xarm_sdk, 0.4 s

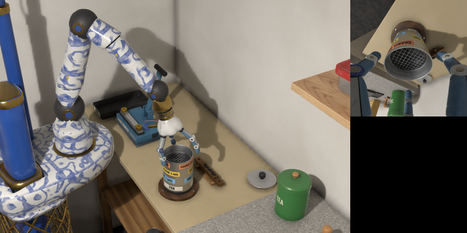R 297 -329 175, 16 -23 -96, 98 11 14, 128, tips 0 -73 146, 63 36 147, -61 35 147. Base. Camera -648 -1474 1333, 52 64 -56, 77 -64 -1
arm.set_servo_cartesian([297.4, -328.7, 174.5, 171.8, 13.9, 94.4])
arm.set_gripper_position(766)
arm.move_thumb(0.0, -72.6, 146.1)
arm.move_index(63.0, 36.0, 146.6)
arm.move_middle(-61.4, 35.4, 146.7)
base.move(0.0, 0.0, 0.0)

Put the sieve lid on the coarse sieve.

arm.set_servo_cartesian([297.7, -328.5, 194.7, 172.1, 13.6, 94.5])
arm.set_gripper_position(755)
arm.move_thumb(0.0, -71.2, 146.9)
arm.move_index(61.4, 35.9, 146.6)
arm.move_middle(-61.6, 35.3, 146.5)
base.move(0.0, 0.1, 0.0)
